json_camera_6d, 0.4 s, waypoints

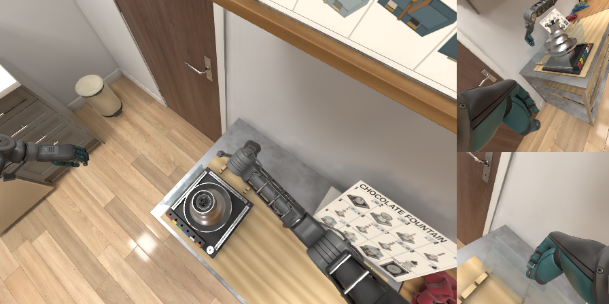R 80 17 841, -1 38 92, 51 -79 33, 0, tips 15 39 124, 21 53 126, 4 52 124, -13 49 121. L -582 46 760, 0 38 93, -94 32 -13, 14, tips 15 -32 124, 21 -61 125, 4 -61 125, -13 -61 122. Base. Head 0 68. Camera 984, 0 -37 -93
{"right": {"position": [0.080, 0.017, 0.841], "rotation": [-0.860, -0.475, 0.187, 0.511, -0.793, 0.333], "gripper": 0.000, "thumb": [0.015, 0.039, 0.124], "index": [0.021, 0.053, 0.126], "middle": [0.004, 0.052, 0.124], "ring": [-0.013, 0.049, 0.121]}, "left": {"position": [-0.582, 0.046, 0.760], "rotation": [0.347, 0.869, -0.354, -0.938, 0.320, -0.135], "gripper": 0.014, "thumb": [0.015, -0.032, 0.124], "index": [0.021, -0.061, 0.125], "middle": [0.004, -0.061, 0.125], "ring": [-0.013, -0.061, 0.122]}, "base": [0.000, 0.000, 0.000], "head": [-0.002, 1.190]}

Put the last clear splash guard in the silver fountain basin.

{"right": {"position": [0.079, 0.012, 0.826], "rotation": [-0.962, -0.258, 0.086, 0.271, -0.892, 0.361], "gripper": 0.000, "thumb": [0.017, 0.055, 0.118], "index": [0.020, 0.044, 0.122], "middle": [0.004, 0.049, 0.123], "ring": [-0.012, 0.047, 0.120]}, "left": {"position": [-0.582, 0.046, 0.760], "rotation": [0.347, 0.869, -0.354, -0.938, 0.320, -0.135], "gripper": 0.014, "thumb": [0.015, -0.032, 0.124], "index": [0.021, -0.061, 0.125], "middle": [0.004, -0.061, 0.125], "ring": [-0.013, -0.061, 0.122]}, "base": [0.000, 0.000, 0.000], "head": [-0.005, 1.190]}
